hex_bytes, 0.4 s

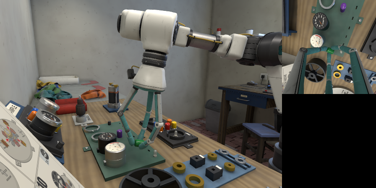R -7 214 415, -18 98 -3, 96 18 20, 16, tips 0 -13 199, 13 7 200, -13 8 200. Camera 1126, 0 20 98, 100 -1 0

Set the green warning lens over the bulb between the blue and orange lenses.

8287FC7F493772A4E3FE0800800800800800800800800800
